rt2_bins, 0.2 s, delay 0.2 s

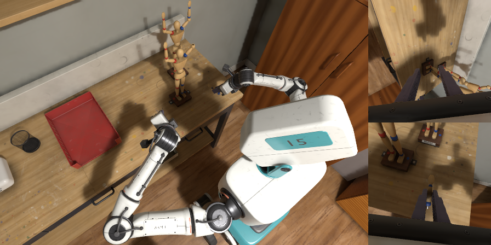R 530 -199 92, 51 6 -86, 14 -99 1, 14. L 479 161 224, 62 -34 -71, 78 14 61, 50. Base. Camera 77 372 1040, 37 -29 -88, -59 -81 2

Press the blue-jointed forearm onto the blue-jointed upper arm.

0 138 136 163 130 89 124 253 128 128 128 128 128 128 156 128 128 128
